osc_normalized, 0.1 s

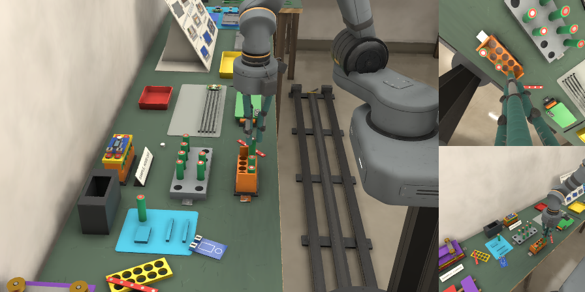R 384 -70 100, 0 0 -100, 100 0 0, 17. Base. Camera 388 1011 762, 6 -84 -54, -100 -7 0

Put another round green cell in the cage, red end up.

[0.001, 0.000, -0.038, 0.000, 0.000, 0.000, 1.00, 0.000, 0.000, 0.000]
